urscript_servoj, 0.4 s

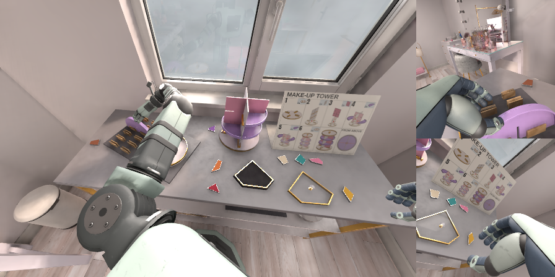R joints 155 60 59 129 76 -6 -24, 430 -264 278, 1 0 -100, 100 0 1, 29, tips 13 19 104, 18 60 105, 3 61 105, -10 62 103. L joints 99 16 -52 54 20 -80 144, 368 646 147, -23 62 -75, 97 20 -13, 30, tips 13 -18 104, 18 -61 106, 3 -61 105, -10 -61 102. Torso joints 673. Base. Head 34 50. Camera 118 44 622, 53 36 -77, 56 -83 0
servoj([2.7097, 1.0527, 1.0304, 2.2505, 1.3335, -0.1112, -0.4226]) # right
rq_move(162) # right
set_thumb([0.013, 0.019, 0.104]) # right
set_index([0.018, 0.060, 0.105]) # right
set_middle([0.003, 0.061, 0.105]) # right
set_ring([-0.010, 0.062, 0.103]) # right
servoj([1.7287, 0.2754, -0.9021, 0.9387, 0.3530, -1.4050, 2.5057]) # left
rq_move(160) # left
set_thumb([0.013, -0.018, 0.104]) # left
set_index([0.018, -0.061, 0.106]) # left
set_middle([0.003, -0.061, 0.105]) # left
set_ring([-0.010, -0.061, 0.102]) # left
set_torso([0.673])
set_base([0.000, 0.000, 0.0000])
set_head([0.5981, 0.8722])

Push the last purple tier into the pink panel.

set_thumb([0.013, 0.018, 0.104]) # right
set_middle([0.003, 0.061, 0.106]) # right
set_ring([-0.010, 0.062, 0.102]) # right
servoj([1.7126, 0.2787, -0.8791, 0.9395, 0.3631, -1.3954, 2.5186]) # left
rq_move(195) # left
set_thumb([0.013, -0.023, 0.104]) # left
set_index([0.018, -0.056, 0.105]) # left
set_middle([0.003, -0.059, 0.104]) # left
set_ring([-0.010, -0.059, 0.102]) # left
set_base([0.000, 0.000, -0.0004])
